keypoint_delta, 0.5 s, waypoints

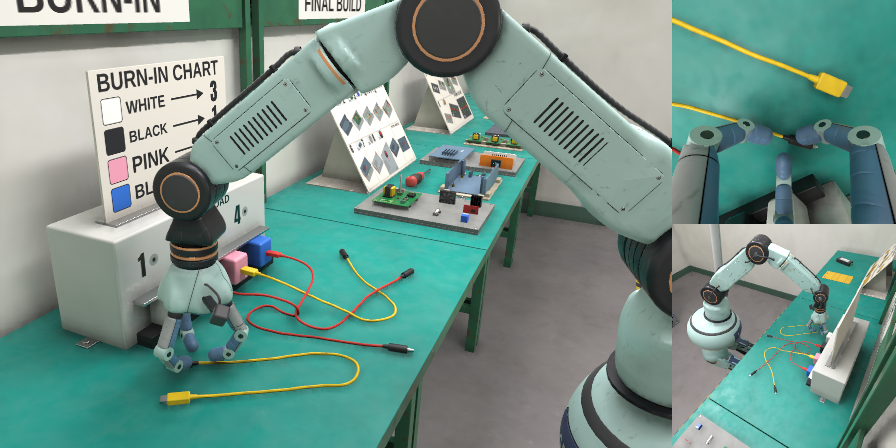R -178 461 672, -3 100 0, -100 -3 -3, 29, tips 0 -22 132, 20 12 132, -19 11 132. Base. Camera 1254, 1 36 93, 100 -3 0

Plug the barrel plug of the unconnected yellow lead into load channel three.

R501516501499501499499501500t500500502i500501500m500500500 B500500500
